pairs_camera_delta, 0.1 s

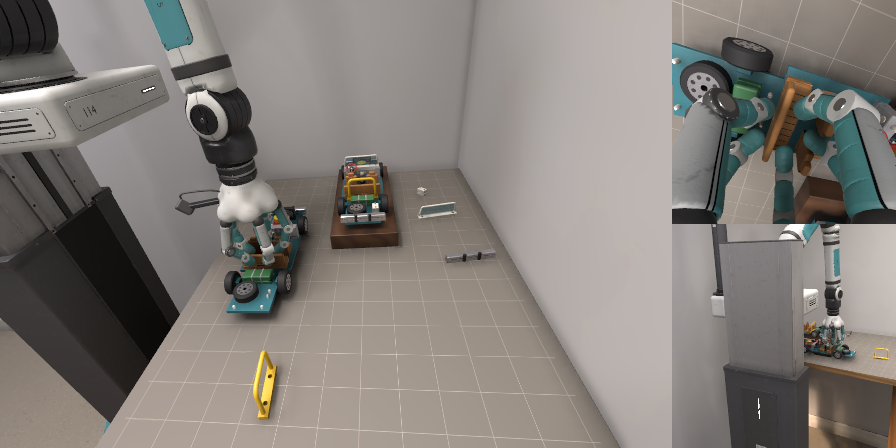R -138 51 579, 11 83 54, 66 -47 59, 38, tips 0 -27 146, 26 -8 146, 16 21 146, -16 22 147, -25 -8 146. Base. Camera 406, -11 -83 -55

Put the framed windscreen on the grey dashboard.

position x=+3 y=-16 z=-9 rotation rx=-0.1 ry=-0.4 rz=-0.3 grip=-1 thumb thumb_x=+0 thumb_y=+0 thumb_z=+0 index index_x=+0 index_y=-1 index_z=+0 middle middle_x=+0 middle_y=-1 middle_z=+0 ring ring_x=+0 ring_y=+0 ring_z=+0 little little_x=+0 little_y=+0 little_z=+0 | base forward=+0 left=+0 turn_left=+0.0
